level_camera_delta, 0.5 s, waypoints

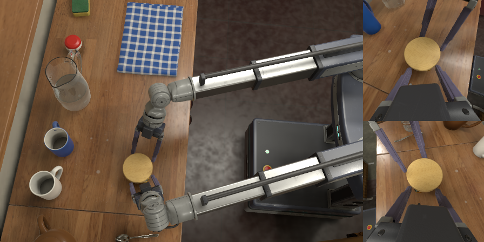R -70 1220 340, -22 81 -55, -93 0 36, 64. L -70 1220 245, -21 81 55, 93 1 35, 63. Camera 1276, 4 93 35, 100 -5 0

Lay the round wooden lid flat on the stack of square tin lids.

R500499507500498499516 L500499494501502500517
